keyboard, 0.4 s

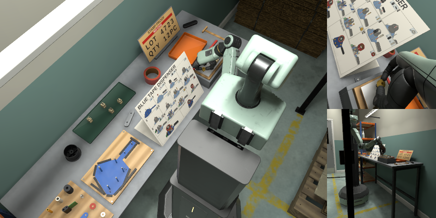R 201 1343 1030, 1 99 13, -100 0 3, 6, tips 23 38 128, 24 74 130, 8 54 76, -14 51 67. Base. Camera 2296, -2 87 50, 100 2 0

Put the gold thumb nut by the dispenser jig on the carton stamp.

> f8 x6
